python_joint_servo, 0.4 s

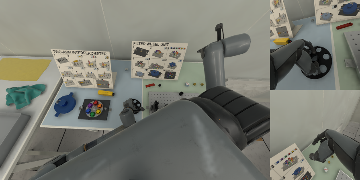R joints -24 28 44 134 17 -83 86, 336 -624 319, 64 -5 -77, -9 -100 -1, 19, tips 17 22 123, 26 71 125, 6 44 75, -13 40 66. L joints 17 20 -86 103 -19 -67 103, 322 -133 1, -6 -33 -94, -100 4 4, 17, tips 18 -23 107, 26 -68 109, 6 -44 75, -13 -40 67. Torso joints 796. Base. Head -28 60. Camera 108 -32 673, 44 -23 -87, -47 -88 0
right.servo_j([-0.421, 0.483, 0.774, 2.346, 0.289, -1.447, 1.508])
right.gripper.move(0.019)
right.move_thumb(0.017, 0.022, 0.123)
right.move_index(0.026, 0.071, 0.125)
right.move_middle(0.006, 0.044, 0.075)
right.move_ring(-0.013, 0.040, 0.066)
left.servo_j([0.301, 0.350, -1.495, 1.799, -0.324, -1.178, 1.799])
left.gripper.move(0.017)
left.move_thumb(0.018, -0.023, 0.107)
left.move_index(0.026, -0.068, 0.109)
left.move_middle(0.006, -0.044, 0.075)
left.move_ring(-0.013, -0.040, 0.067)
torso.move(0.796)
base.move(0.000, 0.000, 0.000)
head.move(-0.493, 1.053)

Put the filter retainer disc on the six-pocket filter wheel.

right.servo_j([-0.421, 0.484, 0.773, 2.345, 0.288, -1.448, 1.508])
right.move_index(0.025, 0.071, 0.125)
left.servo_j([0.301, 0.352, -1.496, 1.797, -0.326, -1.176, 1.799])
left.gripper.move(0.000)
left.move_thumb(0.018, -0.032, 0.105)
left.move_index(0.025, -0.058, 0.105)
left.move_middle(0.006, -0.044, 0.070)
left.move_ring(-0.013, -0.040, 0.062)
